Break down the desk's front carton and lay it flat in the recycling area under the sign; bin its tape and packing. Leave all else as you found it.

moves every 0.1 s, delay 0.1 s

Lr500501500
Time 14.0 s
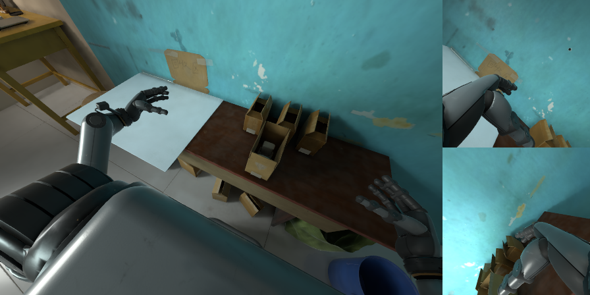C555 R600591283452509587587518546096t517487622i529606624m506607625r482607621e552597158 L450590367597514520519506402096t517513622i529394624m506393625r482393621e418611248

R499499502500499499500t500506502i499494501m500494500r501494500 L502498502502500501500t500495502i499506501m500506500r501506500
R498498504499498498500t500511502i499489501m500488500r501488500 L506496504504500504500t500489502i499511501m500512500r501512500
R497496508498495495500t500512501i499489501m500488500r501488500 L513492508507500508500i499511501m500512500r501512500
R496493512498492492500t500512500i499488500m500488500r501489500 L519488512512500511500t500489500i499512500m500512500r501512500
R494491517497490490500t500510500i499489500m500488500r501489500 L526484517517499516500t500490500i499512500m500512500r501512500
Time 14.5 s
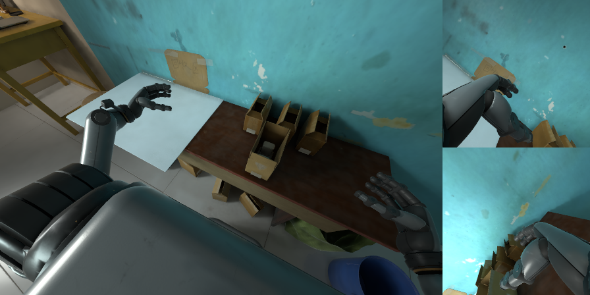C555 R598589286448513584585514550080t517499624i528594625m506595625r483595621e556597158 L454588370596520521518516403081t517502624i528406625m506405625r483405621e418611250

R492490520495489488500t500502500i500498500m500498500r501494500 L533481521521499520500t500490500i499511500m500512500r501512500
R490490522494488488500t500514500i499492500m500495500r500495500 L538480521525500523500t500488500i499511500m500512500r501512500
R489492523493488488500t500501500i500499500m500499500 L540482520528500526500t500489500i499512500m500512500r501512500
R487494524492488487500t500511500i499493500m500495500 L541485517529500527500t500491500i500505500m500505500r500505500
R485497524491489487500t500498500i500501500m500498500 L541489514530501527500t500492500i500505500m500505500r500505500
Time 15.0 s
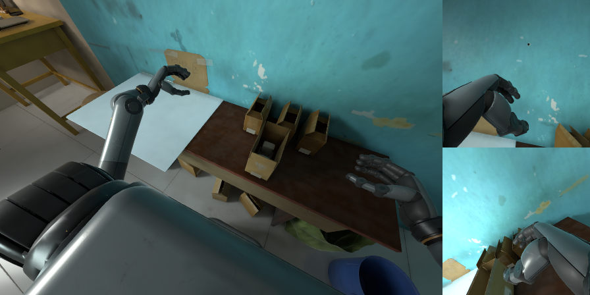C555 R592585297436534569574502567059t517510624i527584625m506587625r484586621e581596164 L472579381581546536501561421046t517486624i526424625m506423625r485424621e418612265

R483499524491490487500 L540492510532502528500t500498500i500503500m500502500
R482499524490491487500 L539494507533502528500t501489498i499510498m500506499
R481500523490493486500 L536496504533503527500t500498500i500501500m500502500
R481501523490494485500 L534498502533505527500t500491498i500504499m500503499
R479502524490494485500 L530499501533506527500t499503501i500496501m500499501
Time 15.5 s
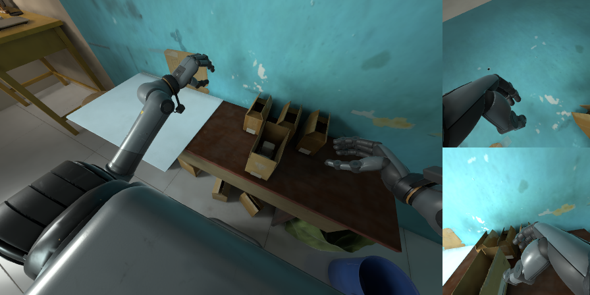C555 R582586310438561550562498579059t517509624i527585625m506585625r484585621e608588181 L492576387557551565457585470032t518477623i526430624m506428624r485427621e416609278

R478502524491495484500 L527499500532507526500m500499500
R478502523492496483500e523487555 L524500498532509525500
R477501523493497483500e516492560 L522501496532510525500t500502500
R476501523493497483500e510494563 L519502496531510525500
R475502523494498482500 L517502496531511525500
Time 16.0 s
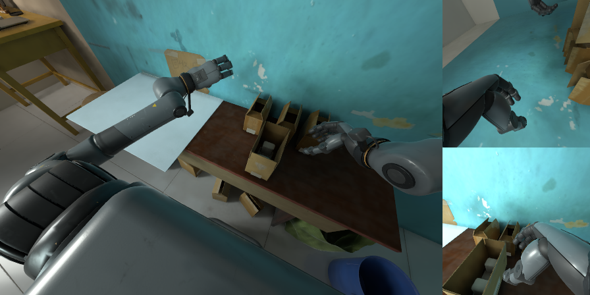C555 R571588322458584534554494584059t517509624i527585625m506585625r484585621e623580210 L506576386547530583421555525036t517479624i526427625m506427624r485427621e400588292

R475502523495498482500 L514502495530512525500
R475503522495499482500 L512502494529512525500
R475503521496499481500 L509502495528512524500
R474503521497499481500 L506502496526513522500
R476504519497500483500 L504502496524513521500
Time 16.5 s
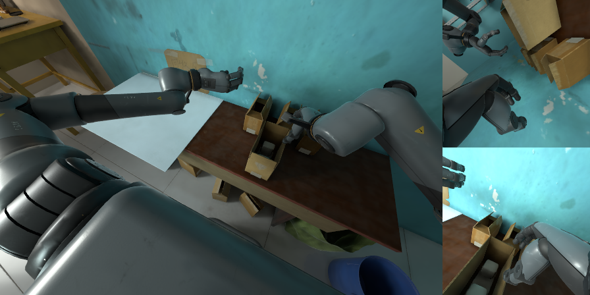C555 R558590334489596524549484586059t517509624i527585625m506585625r484585621e620575244 L513577384557507582419492558036t517480624i526427625m506427624r485427621e396554305

R480504516498500485500e483482541 L502502495523512521500
R485503512499500488500e488479530 L500502494523512522500
R491501507500500492500e492483519 L498502495523513522500
R495501504500500496500e496490510 L496502495523514523500
L494502494523514525500
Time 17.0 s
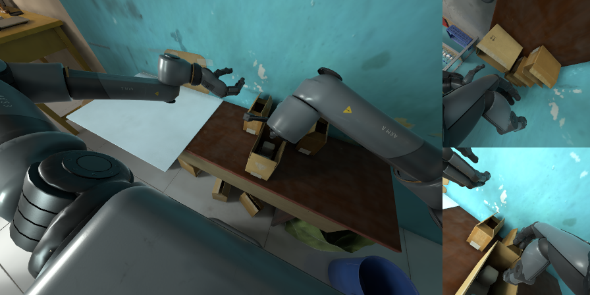C555 R550592341511597522544476586059t517509624i527585625m506585625r484585621e612567264 L513577381574500567448437558036t517480624i526427625m506427624r485427621e400537309

L492502494524515526500
L490502494524516527500
L488501495525517529500
L486500495525518530500
L484499495525518531500
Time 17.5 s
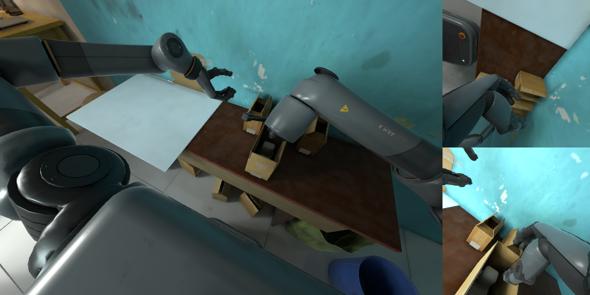C555 R550592341511597522544476586059t517509624i527585625m506585625r484585621e611566265 L508579377588516545504404527036t517480624i526427625m506427624r485427621e401530308

L482498495525517532500
L481498495524517532500
L481499495523518533500
L480499495522517533500
L480500495521516533500
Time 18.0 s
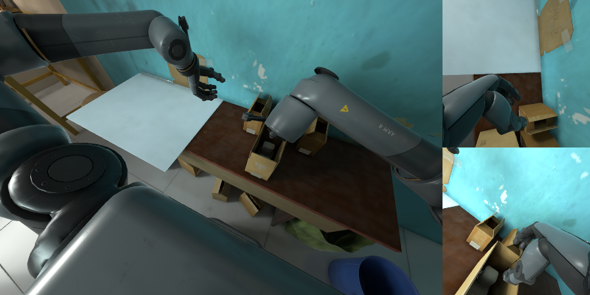C555 R550592341511597522544476586059t517509624i527585625m506585625r484585621e611566265 L497580374580551531559424474036t517480624i526427625m506427624r485427621e401526306

L482500495519514530500
L486500496515511524500
L490501497511509518500
L493502497507506513500
L496501498504503507500
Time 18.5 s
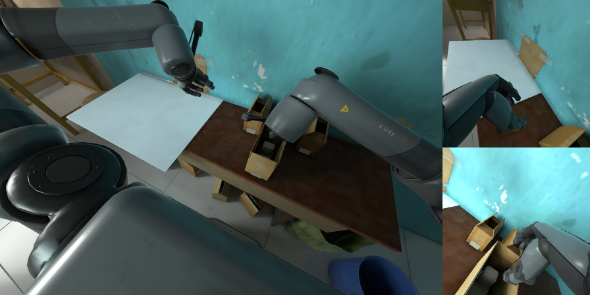C555 R550592341511597522544476586059t517509624i527585625m506585625r484585621e611566265 L488580373558574534575467443036t517480624i526427625m506427624r485427621e400525305

hold
L500500499500500501500
hold
L501500500
R499503500
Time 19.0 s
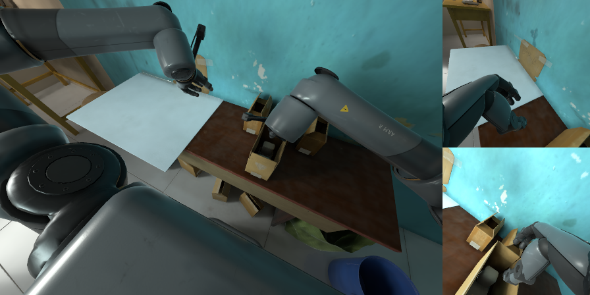C555 R550592341511597522544476586059t517509624i527585625m506585625r484585621e611566265 L487581372555576535576472441036t517480624i526427625m506427624r485427621e400525305

R498507501e500498501
R497515503e500493503
R497523504e501488504
R498528504e500494503
R499531503e499501501
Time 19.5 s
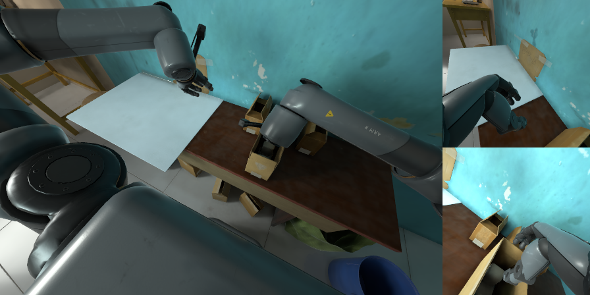C555 R548600342511597522544476586059t517509624i527585625m506585625r484585621e611563266 L487581372555576535576472441036t517480624i526427625m506427624r485427621e401525305

R500533502e498500502
R501534502e499502501
R501532502500499500500
R501530501
R501525500e497500503
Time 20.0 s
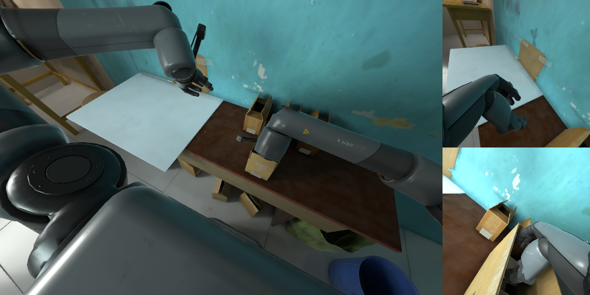C555 R548618344511597522544476587059t517509624i527585625m506585625r484585621e610564267 L487580372555576535576472441036t517480624i526427625m506427624r485427621e401525305

R501520500e497497504
R500514500e498498503
R500509500e498497503
R500505499e498497503
R500502500
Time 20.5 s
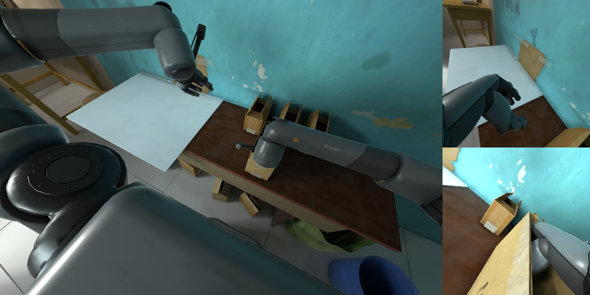C555 R549627344511597522544476587059t517509624i527585625m506585625r484585621e609564268 L487581372555576535576472441036t517480624i526427625m506427624r485427621e400525305

hold
Rt500499500m500499500
Rt500503500i500496500m500495500r500495500
hold
Ri500496500m500495500r500495500
Rt500503500i500495500m500495500r500495500
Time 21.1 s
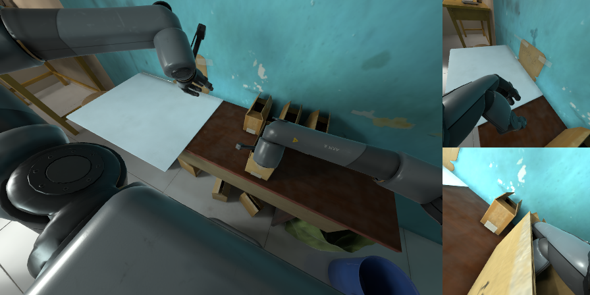C555 R549627344511597522544476587055t517511624i527582625m506581625r484582621e609564269 L487580372555576535576472441036t517480624i526427625m506427624r485427621e401525305

Rt500503500i500495500m500495500r500495500
Rt500503500i500495500m500495500r500495500
Rt500504500i499495500m500495500r500495500
Rt500504500i499494500m500495500r500495500
Rt500504500i499494500m500495500r500495500
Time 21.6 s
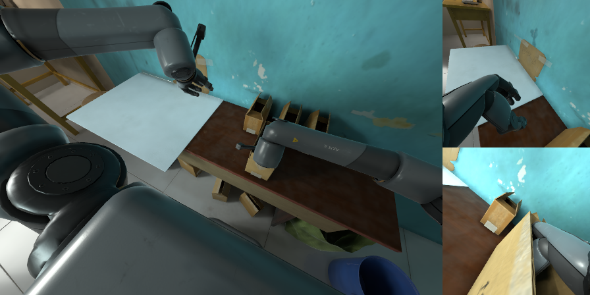C555 R549627344511597522544476587043t517515624i526575625m506574625r485575621e609564269 L487580372555576535576472441036t517480624i526427625m506427624r485427621e401525305

Rt500505500i499494500m500495500r500495500
Rt500505500i499494500m500495500r500494500
Rt500502500i499494500m500495500r501494500
Rt500501500m500500499r500500499
Rt500508499i500497499m500499499r500498499
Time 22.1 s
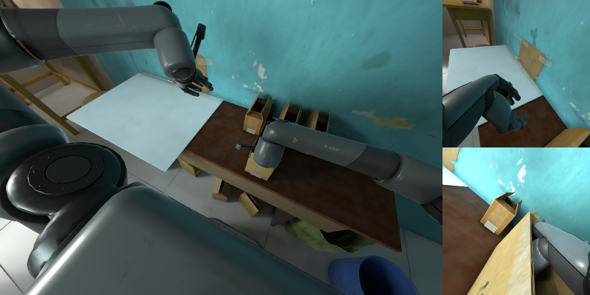C555 R549627344511597522544476587032t517518624i525567625m506568625r486568622e609564269 L487580372555576535576472441036t517480624i526427625m506427624r485427621e401525305

Rt500514497i500495498m500498499
Rt501517496i500493497m500496499r500499500
Rt501516497
Rt501515497r500498499
hold
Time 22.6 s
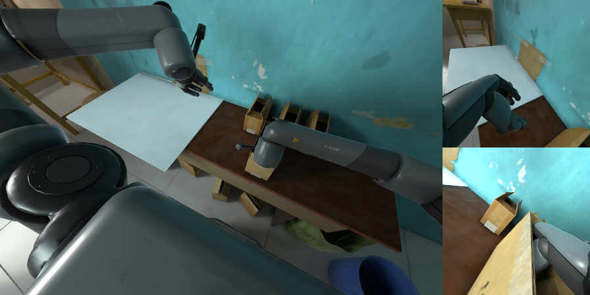C555 R549627344511597522544476587030t517520624i525567624m506568624r485569621e609564269 L487580372555576535576472441036t517480624i526427625m506427624r485427621e401525305

hold
R500494500
R500488499
R500479499
R500470500
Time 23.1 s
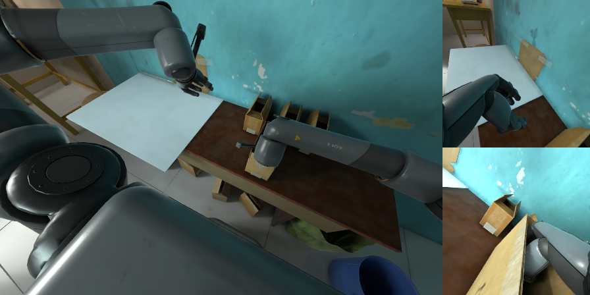C555 R548624343511597522543476587030t517520624i525567624m506567624r485569621e609563269 L487580372555576535576472441036t517480624i526427625m506427624r485427621e401525305

R499462500
R499458500
R500456499
R500456499499501500500
R502456498499502500500e503483499
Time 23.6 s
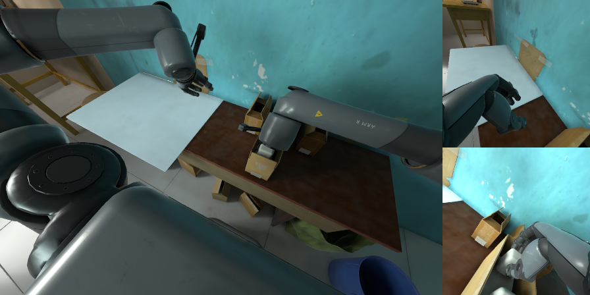C555 R548599343511597521544476587030t517520624i525567624m506567624r485569621e611550269 L487580372555576535576472441036t517480624i526427625m506427624r485427621e400525305

R504456497500503500500
R511459493500505500500
R518465489500508500500
R528474483500511501500
R536483479499513501500
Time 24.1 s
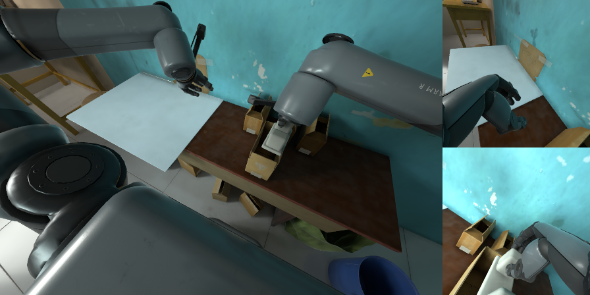C555 R554580339512597520552476582030t517520624i525567624m506567624r485569621e614542266 L487580372555576535576472441036t517480624i526427625m506427624r485427621e401525305

R543492476499513501500
R546499475499512500500
R548504475500511500500e520501458
R548507475500510500500
R548509476499510500500
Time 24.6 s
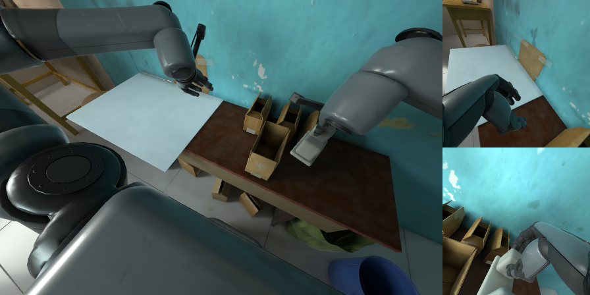C555 R579578326515597517569477568030t517520624i525566624m506567624r485569621e624539248 L487580372555576535576472441036t517480624i526427625m506427624r485427621e400525305

R547510477499510500500
R548511477499510500500 L502501499
R548512477500509501500 L506501497499500501500
R548512478500509501500 L511502494498500503500
R548513478499510500500 L515503491498500504500
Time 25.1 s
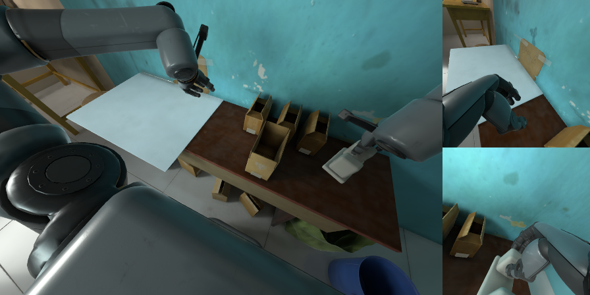C555 R605584314517598514581478555030t517520624i525566624m506567624r485569621e629537223 L489581371555576534576472441036t517480624i526427625m506427624r485427621e401525306

R548514478499510500500 L519504489497500504500
R547514478500509500500 L522505487497500505500e520505525
R547514477500509500500 L524505486496500506500
R547515477500510500500 L525505486496500506500
R547516477500510501500 L525505487496500506500
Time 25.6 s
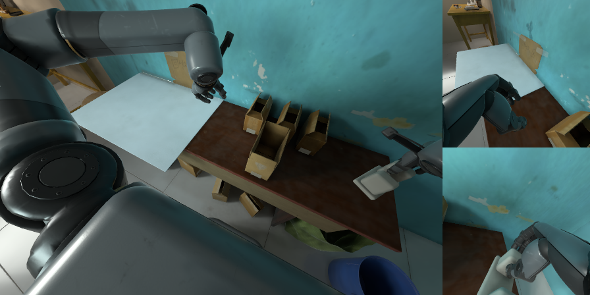C555 R634593301519598509590479538030t517520624i525566624m506567624r485569621e626531202 L501584364546584529579476443036t517480624i526427625m506427624r485427621e413529322

R546516477500510501500m500496499r500499500 L524506487496500506500
R545517476500510500500 L525505486497500505500
R544518475499510500500 L524505486497500505500
R543519473499510500500 L524505487496500506500
R541520472500510500500 L524506486496500506500
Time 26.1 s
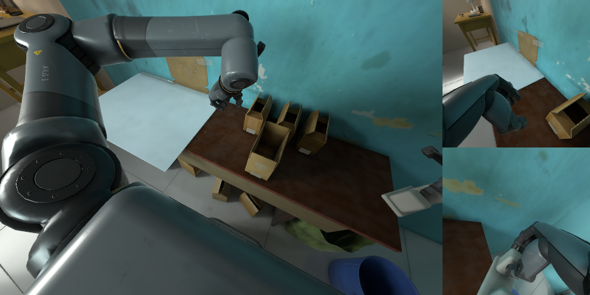C555 R659603287518598505596481521030t517520624i525566624m506567624r485569621e623529196 L514587357536590523581482444036t517480624i526427625m506427624r485427621e431533333

R539521470500511500500 L524506486496500505500
R537522469500511500500 L525505486496500505500e535497510
R534524467500510500500 L524505486496500506500e536491507
R531526465500510500500 L524505486497500506500e536488504
R526527462499510500500 L524505486497500505500e535490502
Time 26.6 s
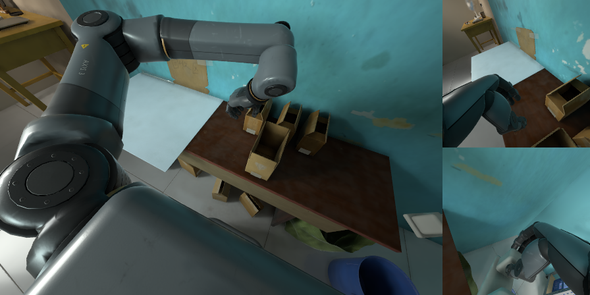C555 R679616270518598501598482501030t517520624i525566624m506567624r485569621e623530194 L527590349526595517583487446036t517480624i526427625m506427624r485427621e450531338

R522527461499510500500 L525504487496500505500e536490500
R518528460500510500500 L524505487496501505500e535491498
R515530458500509500500 L524505486496501505500e536489495
R510531458500508500500 L524505486496500505500e536489493
R506531458500507500500 L524505486497500506500e536492492
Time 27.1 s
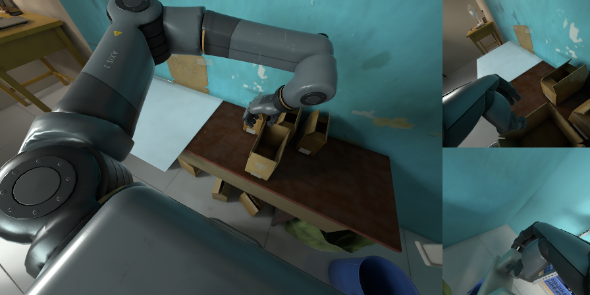C555 R689631250518598498597482485030t517520624i525566624m506567624r485569621e623531193 L539592342517598510584491446036t517480624i526427625m506427624r485427621e466527338

R503532458499507500500 L524505486496500506500e535493490
R500534459499507500500 L524505486496500505500e534493488
R498536461500506500500 L524505487497500505500e533494486
R496537463500504500500 L523505487497500505500e533497485
R495535468500503500500 L521505488496501505500e529496484
